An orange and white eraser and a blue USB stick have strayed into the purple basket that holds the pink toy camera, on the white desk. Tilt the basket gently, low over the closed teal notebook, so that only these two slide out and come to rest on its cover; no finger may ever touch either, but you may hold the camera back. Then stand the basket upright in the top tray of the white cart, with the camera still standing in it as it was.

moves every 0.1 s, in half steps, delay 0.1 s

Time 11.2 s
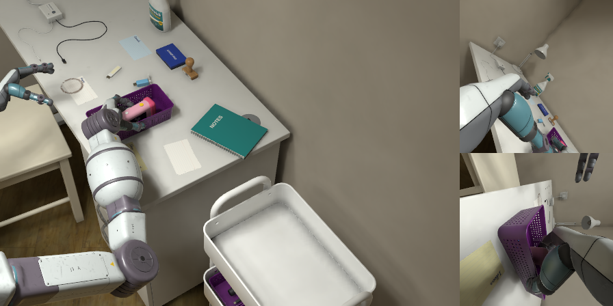C550 R437868592563564543443500582061t523526652i530608656m506608654e452843440 L373839597597518516515507401119t521513652i530370654m506370654e268883476

Rt500516497i500488499m500489499
R500500497t499514497i500487498m500490499
R503500497t499514497i500487498
Rt498517496i501487498m501492499
Rt498518496i501487499m501492500
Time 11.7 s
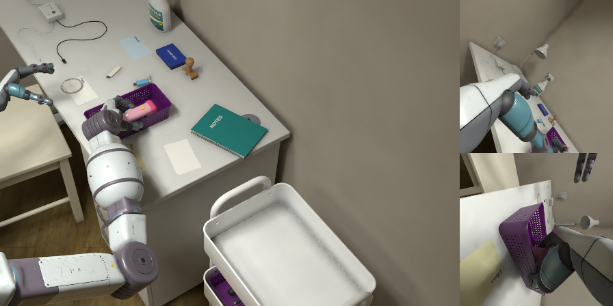C550 R437868591563564544443499582051t524531652i529602655m505601653e452843439 L373839597597518516515507401119t521513652i530370654m506370654e268883476

R501502498t498519496m501492500
hold
hold
R503494500t497519495i500487499
R504484501
R506466502
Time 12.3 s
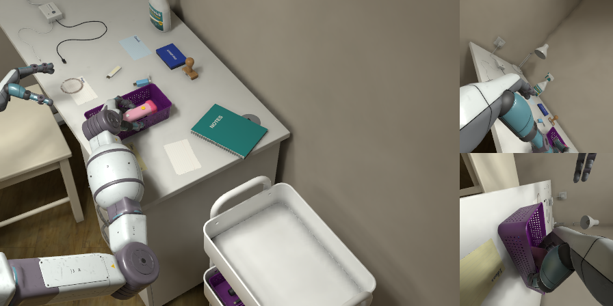C550 R438867591563564544443499582050t522531653i530601655m506601654e452843439 L373839597597518516515507401119t521513652i530370654m506370654e268883476

R507450504i500487499m500491499
R509444502
R509448502m500490498
R506458502
R504470501
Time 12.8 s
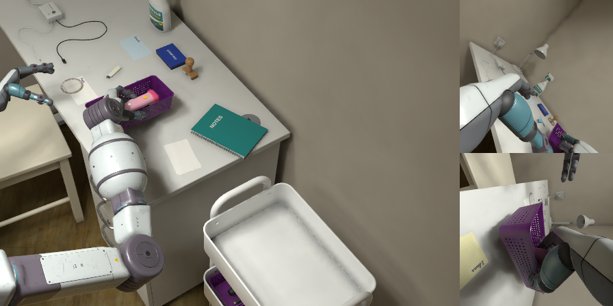C550 R440856591563564543443500582050t521531653i530601655m506601654e455838441 L373839597597518516515507401119t521513652i530370654m506370654e268883476

R502484501t500519495
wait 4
Rt501519495i500488499
hold
hold
hold
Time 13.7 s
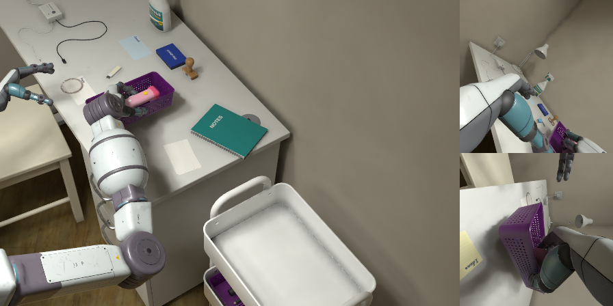C550 R440853592563564543443500582050t522531653i530601655m506601654e456836442 L373839597597518516515507401119t521513652i530370654m506370654e268883476

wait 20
Rm500490498
hold
Rt501519496
hold
Ri499488499
Rt501519495
hold
R504498498507498495500
